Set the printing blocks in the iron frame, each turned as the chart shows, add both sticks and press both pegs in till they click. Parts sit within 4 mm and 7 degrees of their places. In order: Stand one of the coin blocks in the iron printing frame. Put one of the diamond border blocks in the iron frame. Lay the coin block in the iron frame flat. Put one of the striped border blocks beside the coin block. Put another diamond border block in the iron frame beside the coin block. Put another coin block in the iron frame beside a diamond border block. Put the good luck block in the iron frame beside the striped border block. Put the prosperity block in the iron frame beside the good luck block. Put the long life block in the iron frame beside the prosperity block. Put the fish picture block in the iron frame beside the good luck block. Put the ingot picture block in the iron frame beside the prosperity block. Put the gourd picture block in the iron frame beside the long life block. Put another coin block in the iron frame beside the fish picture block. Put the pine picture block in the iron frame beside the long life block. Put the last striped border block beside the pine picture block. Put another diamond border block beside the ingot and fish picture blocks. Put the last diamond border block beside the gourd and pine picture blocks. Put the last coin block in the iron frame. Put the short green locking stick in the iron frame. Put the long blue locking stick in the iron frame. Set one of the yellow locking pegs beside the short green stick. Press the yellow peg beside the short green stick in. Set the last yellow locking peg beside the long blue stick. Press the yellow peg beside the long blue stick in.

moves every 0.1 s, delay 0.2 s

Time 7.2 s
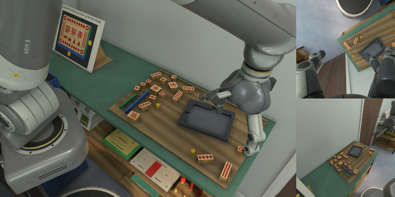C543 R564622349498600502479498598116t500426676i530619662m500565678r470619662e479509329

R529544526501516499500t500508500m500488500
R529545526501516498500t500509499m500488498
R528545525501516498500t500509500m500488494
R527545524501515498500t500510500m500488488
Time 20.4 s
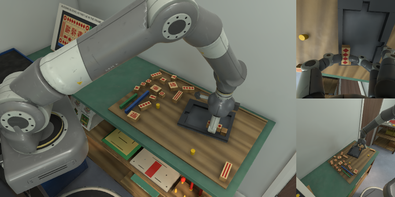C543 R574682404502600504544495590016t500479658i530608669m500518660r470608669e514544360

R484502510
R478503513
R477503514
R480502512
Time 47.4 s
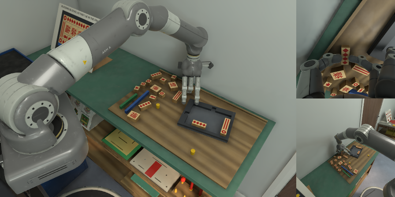C543 R557691473499600495493495400016t500478658i530618663m500518660r470617663e492574420

R500479498
R502480491500501500500i500498501
R505484479500503500500i500500499
R510490462500506500500
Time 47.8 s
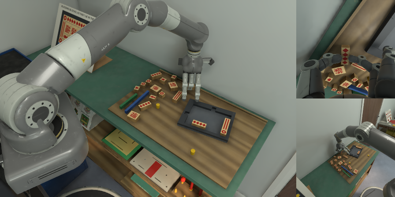C543 R557684472499600495493495400016t500478658i530613667m500518660r470609669e491567418

R514494448500509500500i500497502r500499500
R516497441500510500500
R515498440500510500500
R515499439499510501500
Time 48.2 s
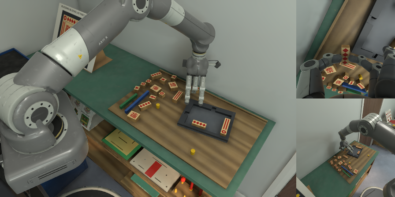C543 R562680454500600495482495402016t500478658i530611667m500518660r470608669e493555411

R515500439499510501500
R516501440500509500500e514488475
R514502444500509500500e514490475
R512502453499508500500e511494480
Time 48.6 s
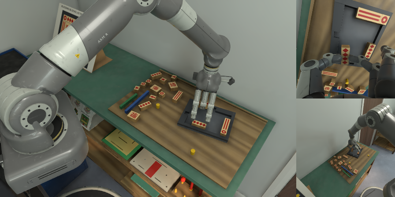C543 R569680427498600495468495406016t500478658i530608669m500518660r470608669e499549400

R509502463499506500500
R506501475499504500500
R503501485499503500500
R502502494
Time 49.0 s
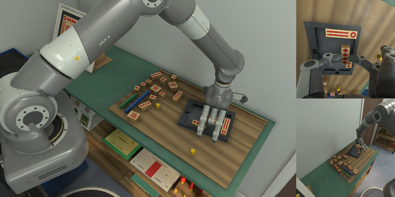C543 R574681407498600495458495410016t500478658i530608669m500518660r470608669e503547393

R501503499
R500502500
hold
hold
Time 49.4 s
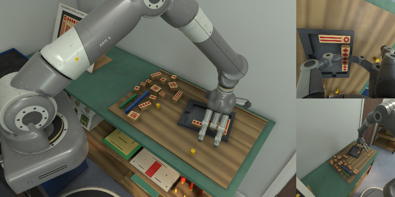C543 R575682405498600495456494410016t500478658i530608669m500518660r470608669e504547393

hold
R501508500
R501516500501500500500
R500517499
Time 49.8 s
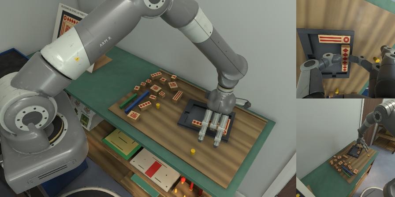C543 R575683405498600495456494410016t500478658i530608669m500518660r470608669e504548393

R500512499
R500506498
R501503497
R501500497t500501500m500499500
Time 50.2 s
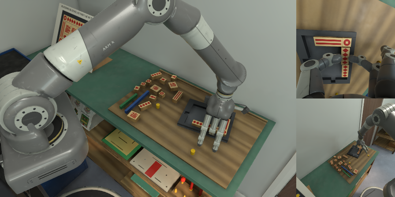C543 R575689404498600496456495410016t500478658i530608670m500518660r470608669e506552393

Rt500499500m500501500
Rt500497500m500502500
Rm500503500
Rt500499500i500507495m500503500r500507496
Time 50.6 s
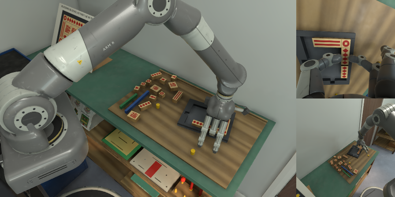C543 R575689404498600496456495410018t500477658i530608670m500518660r470608669e506552392

Ri500511492r500511493
R500498500i500513490r500512492
R500492500i500510492m500501500r500510492
R499486501500499500500
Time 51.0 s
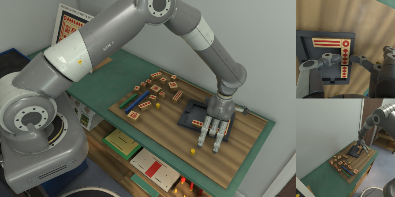C543 R575689404498600496456495410022t500476658i530618663m500521660r470618663e506552392

R493488507500496500500i500504497r500503497
R486494515500491500500r500505496
R474496528500484500500
R464495537499477500500r500504496
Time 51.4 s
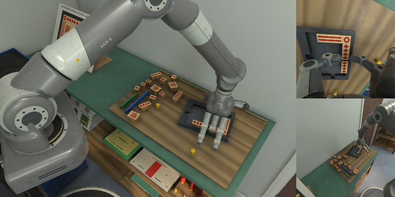C543 R572684407498600496463496407022t500476658i530625657m500522660r470621660e503547393

R459494543499474500500r500501499
R457495544500473500500
R457497544500473501500e480489512
R458497543500473501500e481492512
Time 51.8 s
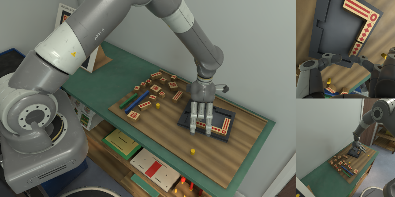C543 R554682425501600495500495400022t500476658i530625657m500522660r470625657e493541400

R457499544500473500500e480494514
R457499545500473500500
R458500544500474500500
R458502544500474500500
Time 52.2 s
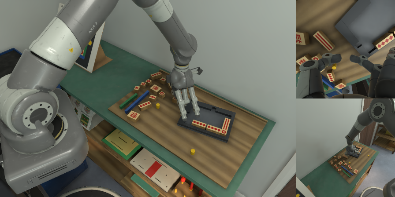C543 R535681444502600495541495409022t500476658i530625657m500522660r470625657e484538406

R457503544500473501500
R457504543500473501500
R460504542500474500500
R462504540500476500500
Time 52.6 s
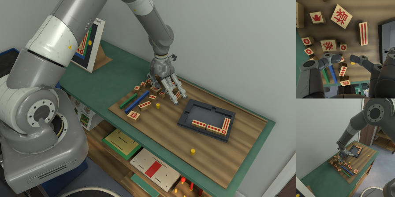C543 R516682464504600496575495434022t500476658i530625657m500522660r470625657e475539413

R467505534501480500500
R474505526501484500500
R483503518501489500500
R489502510500493501500
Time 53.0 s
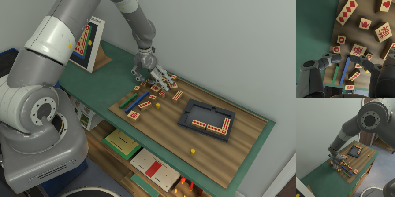C543 R501685479505600498592495461022t500476658i530625657m500522660r470625657e469543420

R496502504
R500503501
hold
hold
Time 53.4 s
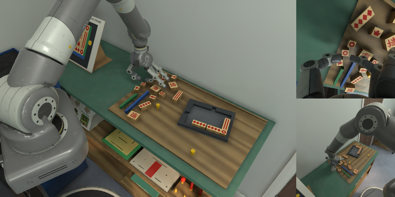C543 R498686482504600498594495467022t500476658i530625657m500522660r470625657e468545421

hold
R500506500500501499500e503504501
R500513500500502499500e504508503
R500513499e502508504
R500509499t500504500m500496500e501505503
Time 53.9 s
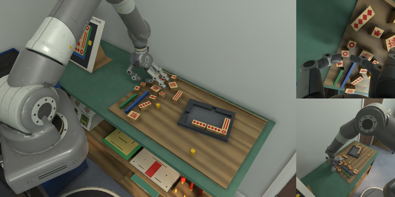C543 R498688482505600498594494466022t500476658i530625657m500522660r470625657e470546422

R500504500t500505500m500495500e500502501
R500502500m500495500e500502501
Rt500504500m500496500e500501500
R500501500t500500499i500499501m500497498r500498501
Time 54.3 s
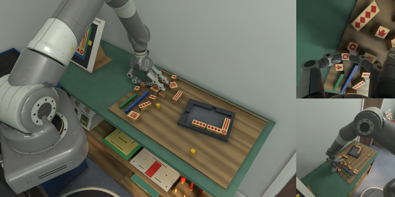C543 R498691482505600498594494465017t500479658i530625657m500519660r470625657e470548423

Rt500500499i500496503m500496498r500495505
Ri500494505r500493506
R500500500t500501499i500494505r500492506
R500496500i500492506r500493506
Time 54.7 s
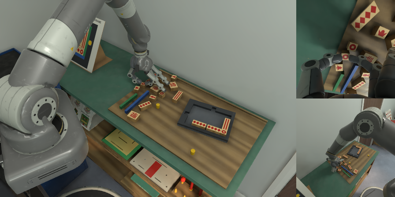C543 R499691482505600498594494465016t500479658i530621660m500518660r470621660e470548423

R500491500i500493505m500497499r500493505
R500484500
R501480498t500502499i500495503r500499501
R505481492i500495503r500498501
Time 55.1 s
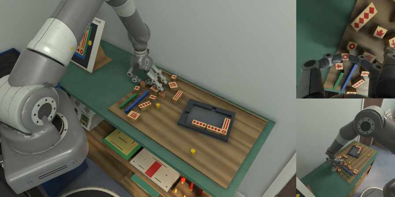C543 R499687482505600498594494465016t500478658i530613666m500518660r470612667e469545421

R513484484
R524490470500502501500r500500499
R533495458r500498501
R538497452500502500500
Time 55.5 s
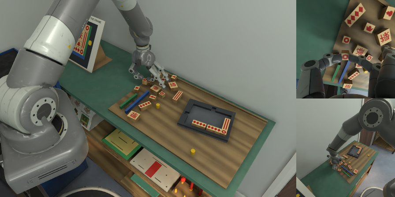C543 R504681474505600498593495464016t500478658i530608669m500518660r470610668e472539415

R539498451500502500500
R538499452500503500500
R539500451499503500500
R539500451499502500500
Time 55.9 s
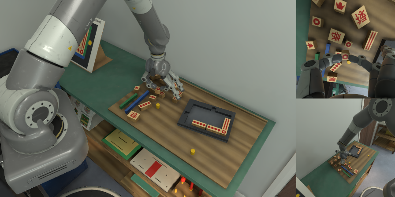C543 R522680453505600499592495461016t500478658i530608669m500518660r470608669e481534404

R538501451500502500500
R538501452500502500500
R536502454499503500500e523501473
R530502462e519502476
